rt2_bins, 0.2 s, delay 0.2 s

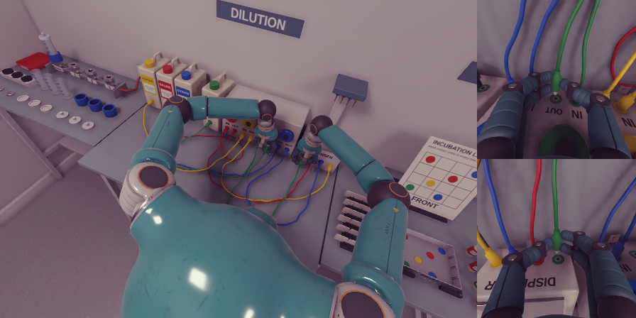R 582 -9 57, 15 5 -99, -15 99 3, 8, tips 0 -12 144, 12 14 146, -12 11 146. L 560 149 59, 22 -8 -97, -15 98 -12, 8, tips 0 12 144, 12 -13 146, -12 -13 146. Base. Camera -114 -54 784, 58 28 -76, 52 -85 8

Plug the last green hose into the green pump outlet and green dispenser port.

0 133 129 130 128 130 137 255 128 127 129 128 127 127 128 128 128 131 130 127 128 130 130 255 128 128 128 128 128 128 128 128 128 128 128 128
